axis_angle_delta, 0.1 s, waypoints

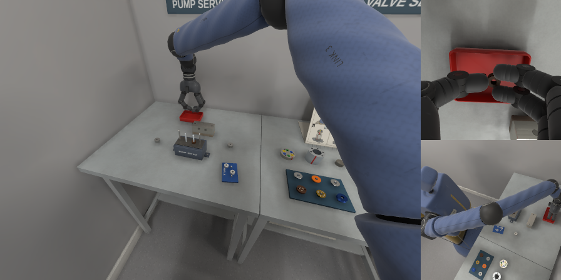R 905 148 47, 0 0 -100, -19 -98 0, 4, tips 0 -14 158, 15 12 159, -15 13 160. Base. Head 3 40. Camera 142 3 479, 76 4 -65, 5 -100 0

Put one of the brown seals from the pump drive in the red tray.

position: -0.2 0.1 -2.6; rotation: 0.26 0.06 -0.96 0.7; gripper: 0.0; thumb: 0.0 0.3 -0.1; index: 0.0 -0.2 -0.1; middle: 0.0 -0.2 -0.1
base: 0.0 0.0 0.0
head: 0.1 0.0
